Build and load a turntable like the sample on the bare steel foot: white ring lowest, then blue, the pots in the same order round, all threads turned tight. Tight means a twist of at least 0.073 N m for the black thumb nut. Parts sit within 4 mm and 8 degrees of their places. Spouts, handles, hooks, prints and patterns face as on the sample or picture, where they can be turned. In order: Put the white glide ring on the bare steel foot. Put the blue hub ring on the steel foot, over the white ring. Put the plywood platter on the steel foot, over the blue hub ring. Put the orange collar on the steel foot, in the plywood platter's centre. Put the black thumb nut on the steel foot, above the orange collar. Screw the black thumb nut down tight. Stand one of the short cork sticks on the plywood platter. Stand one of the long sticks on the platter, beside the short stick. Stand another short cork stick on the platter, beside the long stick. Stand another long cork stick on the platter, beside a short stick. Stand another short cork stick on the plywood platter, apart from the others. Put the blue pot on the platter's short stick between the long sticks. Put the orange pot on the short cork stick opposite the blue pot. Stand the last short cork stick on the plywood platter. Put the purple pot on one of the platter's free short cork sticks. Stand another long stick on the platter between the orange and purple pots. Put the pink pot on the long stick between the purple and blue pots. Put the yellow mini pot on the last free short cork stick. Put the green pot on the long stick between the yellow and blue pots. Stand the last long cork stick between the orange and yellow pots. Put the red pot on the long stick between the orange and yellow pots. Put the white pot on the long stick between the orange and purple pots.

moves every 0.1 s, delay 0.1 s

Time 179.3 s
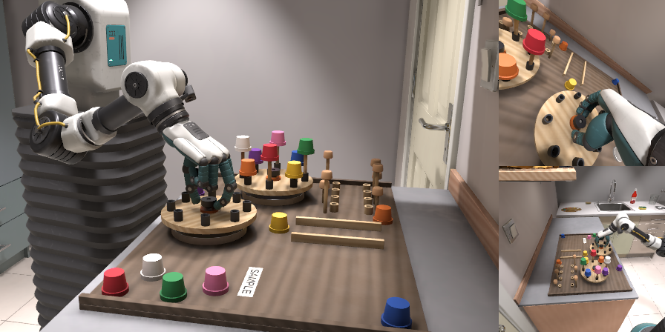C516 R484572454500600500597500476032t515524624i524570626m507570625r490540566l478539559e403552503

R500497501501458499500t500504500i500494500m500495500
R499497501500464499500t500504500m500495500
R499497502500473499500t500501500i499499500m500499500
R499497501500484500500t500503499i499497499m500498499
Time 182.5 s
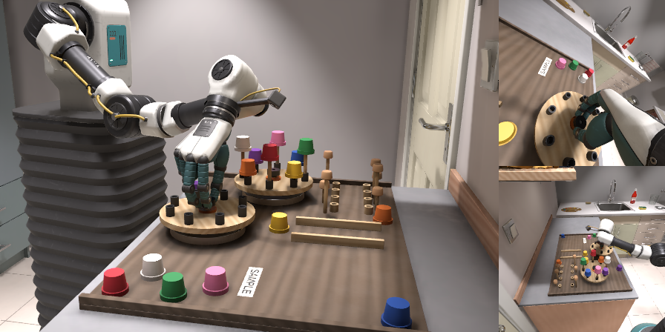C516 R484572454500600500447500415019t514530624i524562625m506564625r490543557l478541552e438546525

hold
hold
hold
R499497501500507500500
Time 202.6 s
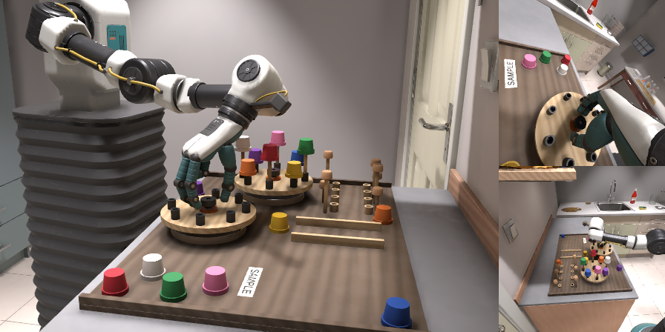C516 R485571454500600500417500444041t515519624i523574625m506575625r490541563l478539558e446530522

R498499502500475499500
R498498501499467500500r500500502
R499498501499460500500
R499498501500454500500r500499501
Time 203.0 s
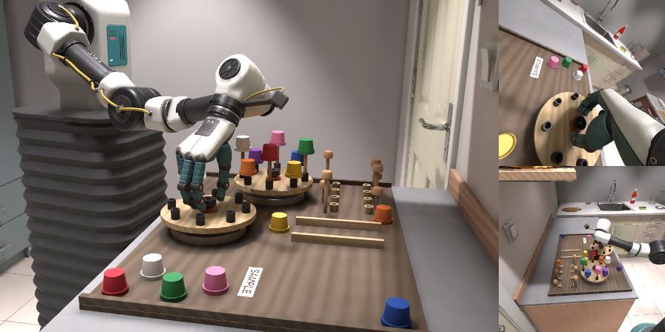C516 R485572454500600500452500412042t515519624i524575625m506575625r490541566l479539560e437547525

R499498502500453500500
R499497502500457500500
R500498501500463500500
R500498501500471500500
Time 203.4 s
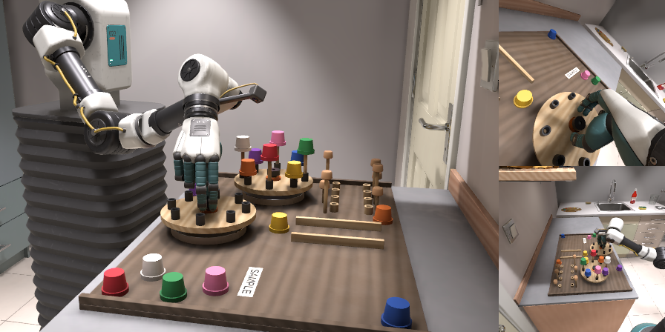C516 R484572454500600500514500401042t515519624i523575625m506575625r490540566l479539560e423558522

R501496502500481499500
R504492503500491499500
R510487505500495500500t500505500i500496500m500495500
R519481508500494500500
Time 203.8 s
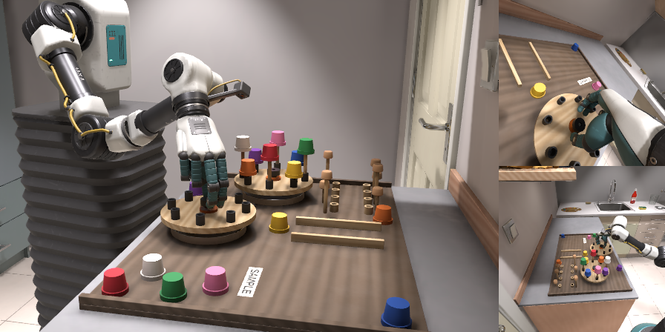C516 R487569455500600500533500406040t515519624i523574625m506574625r490540566l479539560e422558521

R526480510500492500500
R530482511500491500500t500503499i500499500
R527486510499492500500t500507499i500498500m500497499r500501498l500500498
R518491507499494500500t500501500i500501500m500499500r501500500l501500500
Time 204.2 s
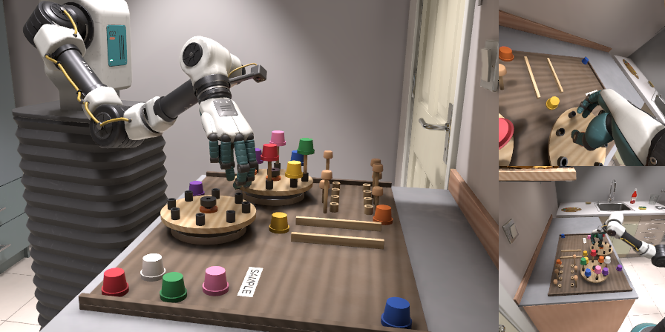C516 R499562458500600500545500411030t515525624i523571625m506570625r490540566l479539559e432551523

R509495504t500504499i500498500m500497499r500500499l500500499
R503497502500499499500t500496501i500500501m500502501r500500501l500500501
hold
hold
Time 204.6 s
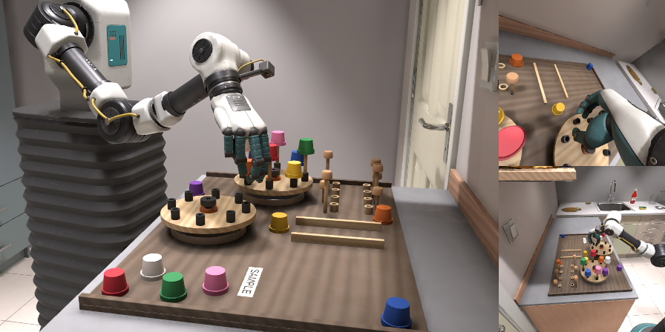C516 R502561459500600500548500412030t515525624i524571626m506570625r490540566l478539559e433550524

hold
B503498505
B510492519
B520484537
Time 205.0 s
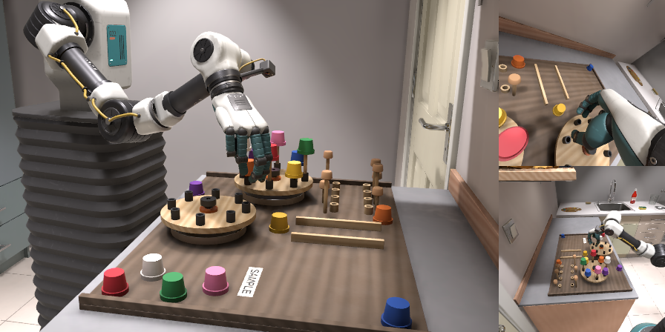C516 R506561461501600500550499413032t515523625i524571626m506570626r490540566l478539560e437550523

B527479548
B528479549
B522483539
B512490523
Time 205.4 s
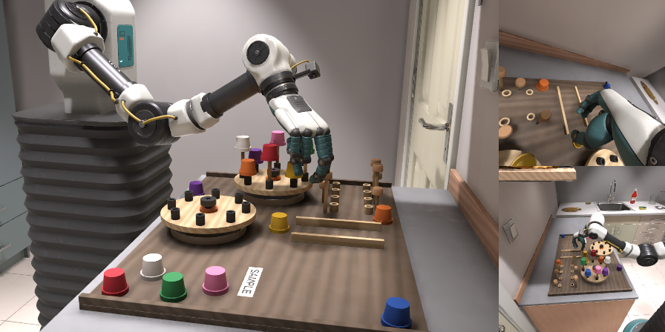C516 R534563463500600501561501421032t515523625i524571626m506570626r490540566l478539560e455550518

R495492508
hold
hold
hold
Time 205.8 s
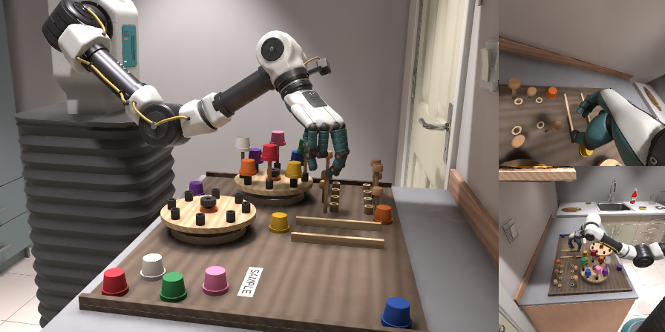C516 R534560467501600500562499422032t515523625i523571626m506570626r490540566l478539560e457551518

hold
hold
hold
hold
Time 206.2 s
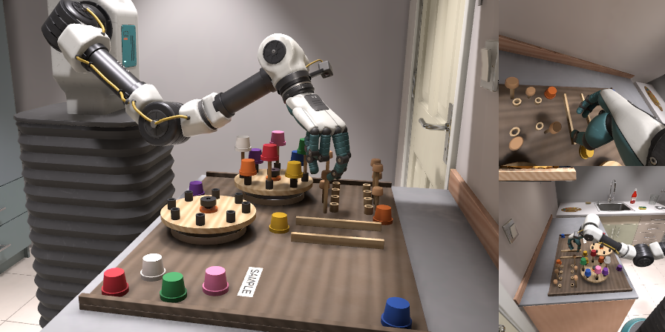C516 R536562465500600500562500422032t515523625i524571626m506570626r490540566l478539560e457550517

hold
R500497502
R505497503500498500500
R511496507500496500500
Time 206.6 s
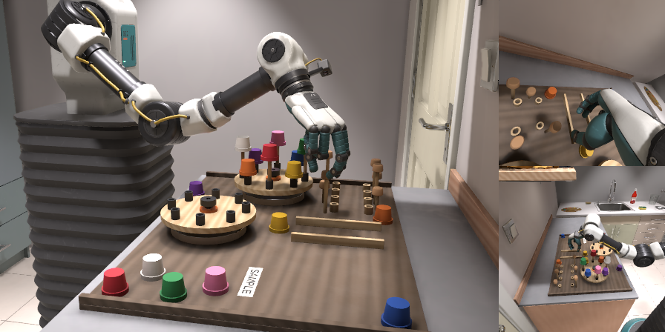C516 R536561466500600500563500422032t515523625i524571626m506570626r490540566l478539560e458549518

R521495513500493500500
R530495517500490500500
R536500521499487500500
R538507522499486500500
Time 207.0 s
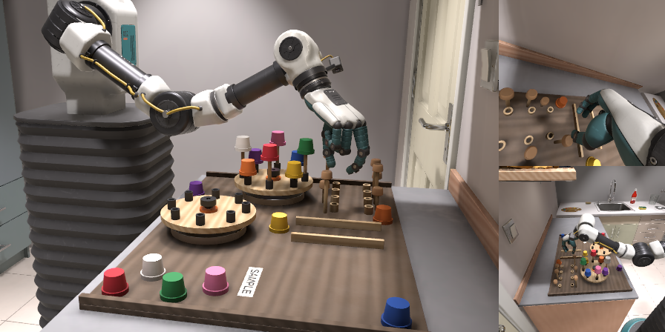C516 R549561472500600500574500432032t515523625i524571626m506570626r490540566l478539560e465542522

R536511521500487499500
R532512518500489499500
R523509513500492499500
R514505509500495499500
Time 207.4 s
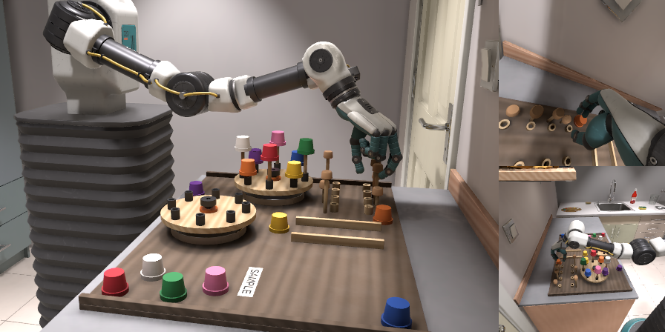C516 R563566480500600500584500445032t515523625i523571626m506570626r490540566l478539560e471533526

R505501505
R500499502
hold
hold
hold
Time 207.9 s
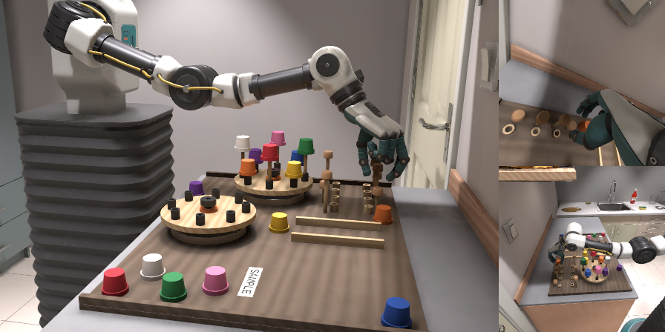C516 R565567481500600500585500447032t515523625i523571626m506570626r490540566l478539560e472531526

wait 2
R498504501
R498511500499499500500
R498514500
R499512501
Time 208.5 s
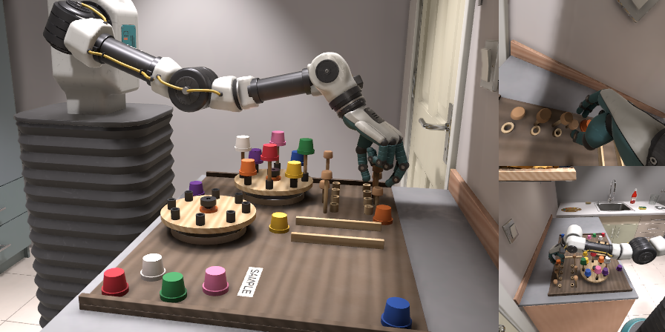C516 R565571480500600500585500448032t515523625i523571626m506570626r490540566l478539560e471533526

R499510501
R499507501t500507500i500493500m500494500
R498504501
Ri500493500m500494500
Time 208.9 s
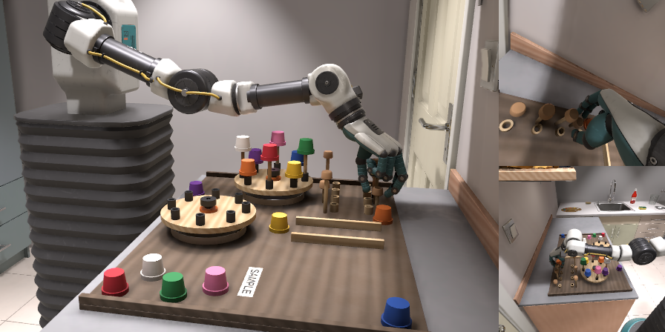C516 R565576480500600500585500448023t515528625i524566626m506566626r490540566l478539560e471534526

R499499502t500505499i500493499m500494499
Rt500505500i500493500m500494500
Rt500500499i500497500m500495500
Ri500499499m500495500
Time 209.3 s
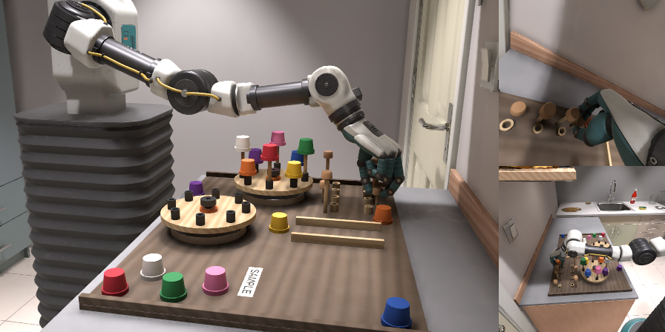C516 R565576480500600499585499448015t515530625i524561627m506560626r490540566l478539560e471534527

Rt500505498i499496498m500499499
Rt501511497i499494498m500498498r500500498l500500498
Rt501514497i499494499r500500497l501500497
Rt501510498
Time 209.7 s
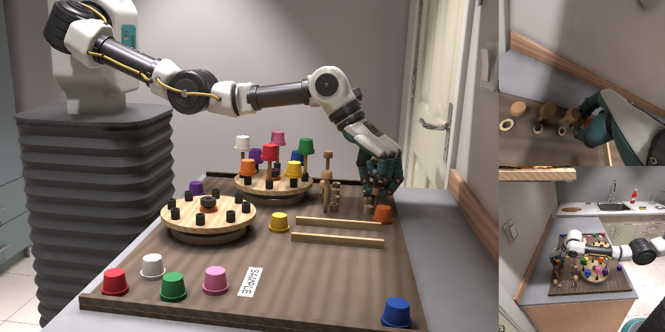C516 R565576480500600500585500448014t515531624i524560626m507560625r490540564l478539558e471534527

Rr500500497l501501497
Ri499493498m499496498r500500497
R498497501t502509498l500500498
R497492500t502510498r500500497l500500498
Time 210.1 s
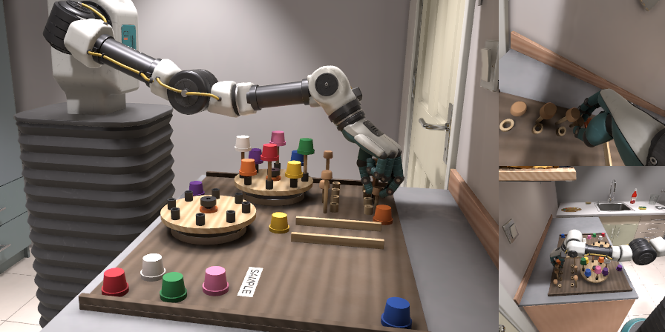C516 R565576480500600500585500448013t515532624i524560626m506559625r490540561l479540555e471534527

R494486499l500500498
R487476498r500501497l500501498
R479469496t502510497i498493497l500501498
R471464494t502511497i498492497r500501498
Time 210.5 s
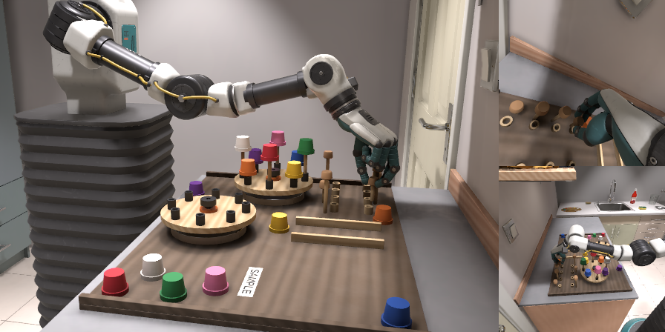C516 R560567479501600499585499448013t515532625i524560626m506559625r490541558l478541552e468538525

R465463493t502512496m500496498r500501498l500501499
R462466491m500496499l500501499
R460470491r499501499
R457480490r499502499
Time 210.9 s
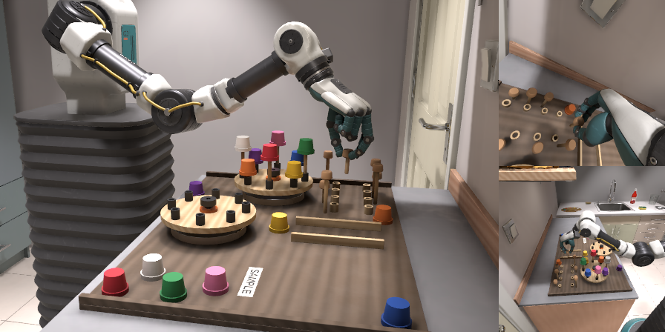C516 R544553475501600499585499448013t515532624i524560626m506559625r490542556l478542551e462545519

R453490489
R451500488
R450505488
R450507488
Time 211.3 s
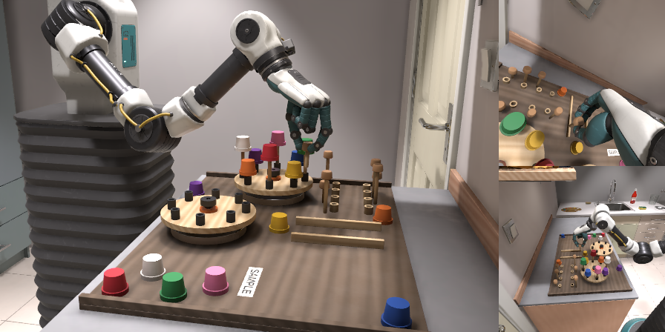C516 R523552469501600499585499448013t515532624i524560626m506559625r490543556l478542551e446555508

R450508488
R454508489
R461507491
R472506494
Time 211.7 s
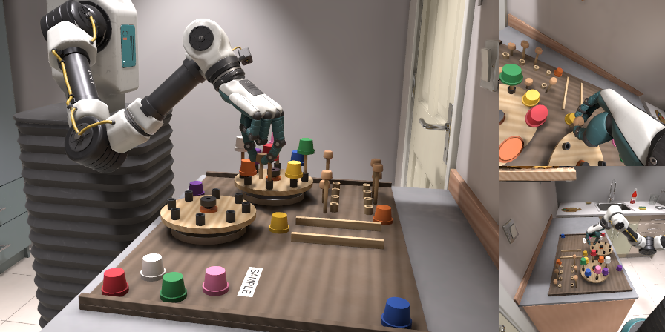C516 R503556464501600499585499448013t515532624i524560626m506559625r490543556l478542551e419556490

R483504497
R493501500
hold
hold
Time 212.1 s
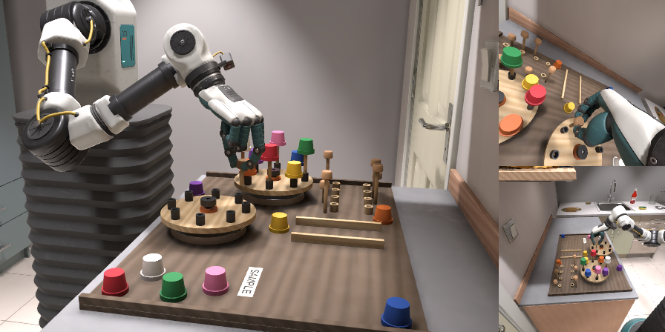C516 R499558463500600499585499448013t515532624i524560626m506559625r490543556l478542551e410552485

hold
hold
hold
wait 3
R501498501
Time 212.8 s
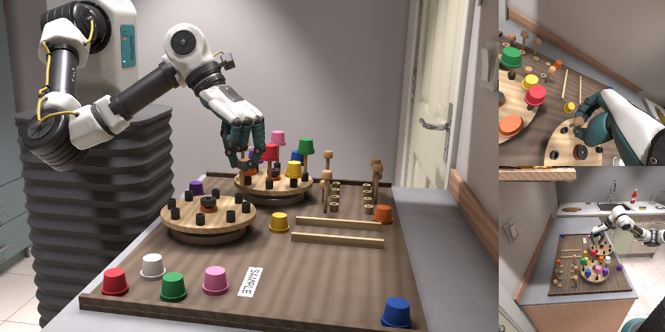C516 R499558463500600500585499448013t515532624i524560626m506559625r490543556l478542551e410552485

hold
hold
hold
R498501502
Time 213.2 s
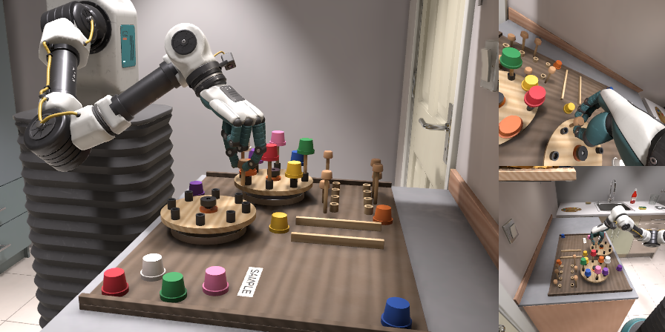C516 R499558463500600500585500448013t515532624i524560626m506559625r490543556l478542551e410552485

R496503504501500499500
R495504504501500498500
R496503503
R497502503
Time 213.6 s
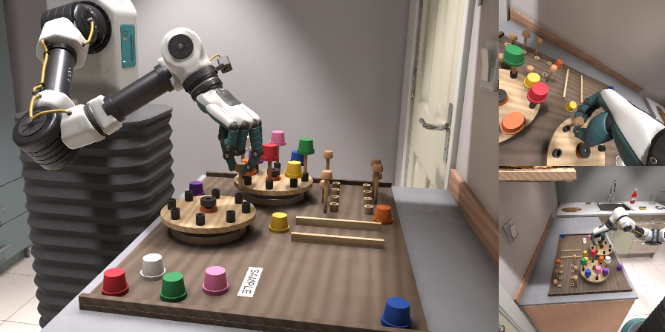C516 R497560464502600500585498448013t515532624i524560626m506559625r490543556l478542551e405551483

R499501502
R500501502
R500502501
R500502501
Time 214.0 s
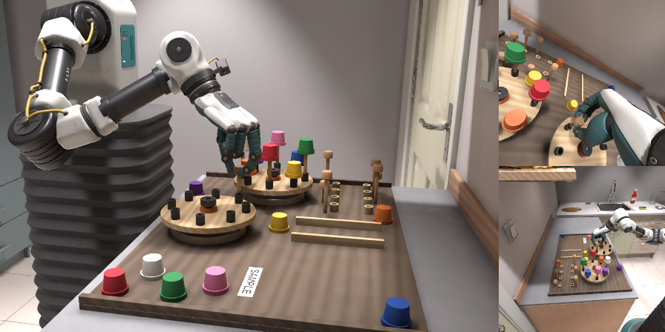C516 R497561464502600501585499448013t515532624i524560626m506559625r490543556l478542551e404551483

R500502501
R500502501500500499500
R500502501
R500501502
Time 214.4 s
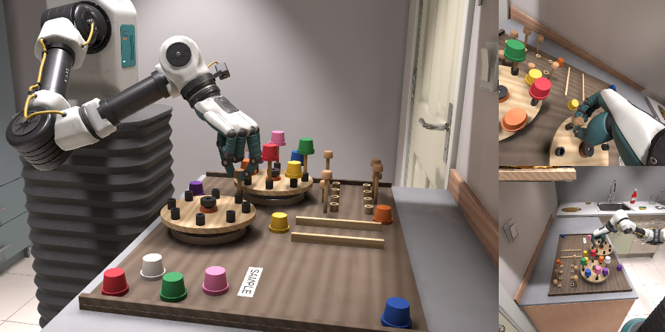C516 R497563464503600501585498448013t515532624i524560626m506559625r490543556l478542551e403551483

R500501502
Rt502511497i498491497
hold
hold
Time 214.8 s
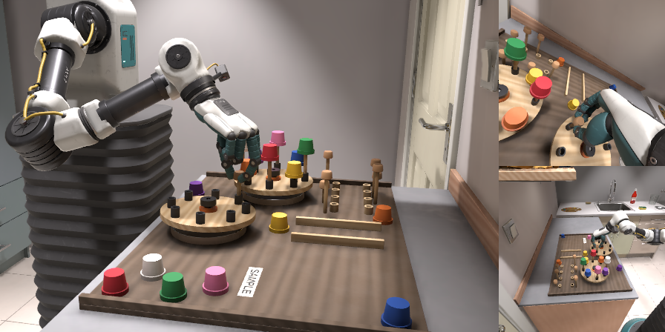C516 R497563464503600501585498448013t515532624i524560626m506559625r490543556l478542551e403551483

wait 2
R501499500t502516495i498489496m500495497
R502500499t502517495i498488496
R503502500498500502500m500494498
R503503502496500504500m500495498
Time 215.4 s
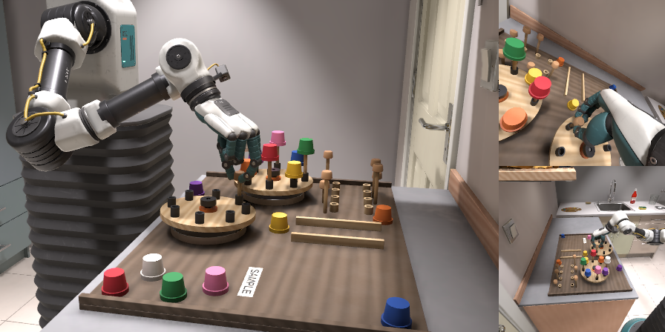C516 R498564464502600500585498448012t515532624i524560626m506559624r490543556l478542551e405553485

R504504504496500506500
R504505505496500506500
R502507503
R500508501499500502500
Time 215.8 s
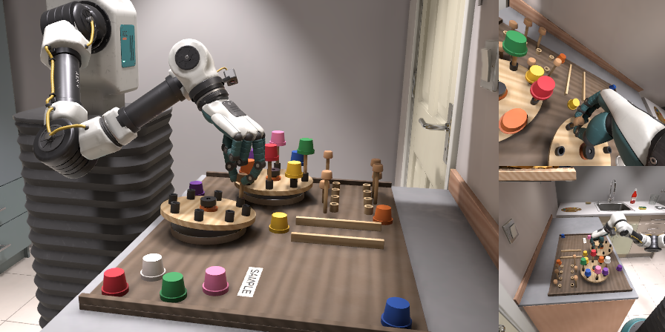C516 R499565465496600495585501448012t514532624i524560626m506558624r490543556l478542551e414559493

R498509500
R499509500
hold
R499508500
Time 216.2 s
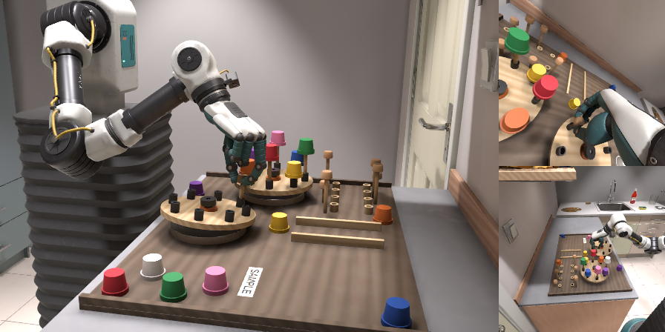C516 R499566465495600494585501448012t514532624i524560626m506558624r490543556l478542551e414560493

hold
hold
R499512500
R498516500
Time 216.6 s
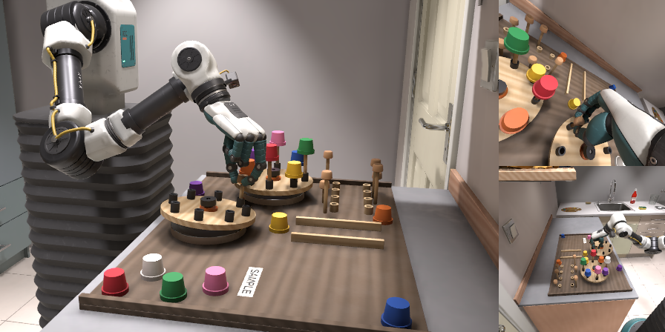C516 R499566465495600494585501448012t514532624i524560626m506558624r490543556l478542551e414560493

R498517500i498490497m500494498
R498517500
hold
hold
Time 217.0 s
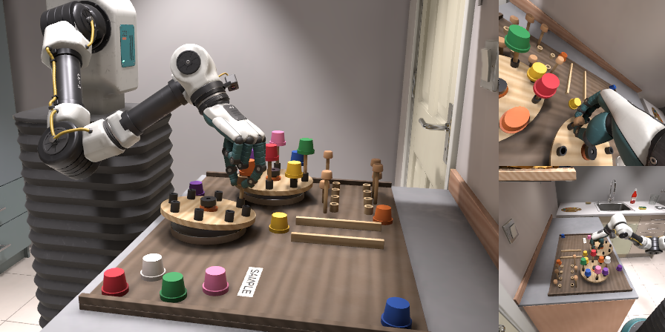C516 R499567465496600493585500448012t514532624i524560626m506558624r490543556l478542551e413560493

hold
R499511500
R499507500
R498503499503501499500
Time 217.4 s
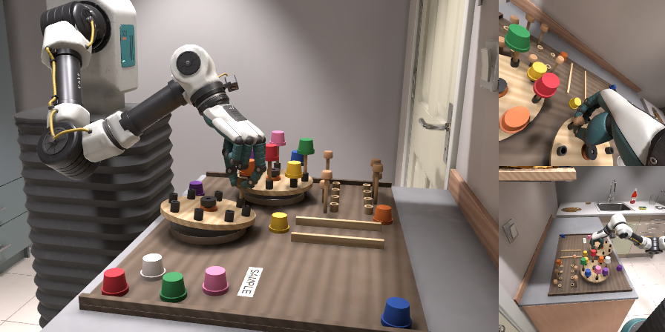C516 R499567465496600493585500448012t514532624i524560626m506558624r490543556l478542551e413560493

R497500498504501496500
R496499498504500495500
R495499499504500495500t501513496i499492497m500495498
R496499500503500497500t500504499i500497499m500498499
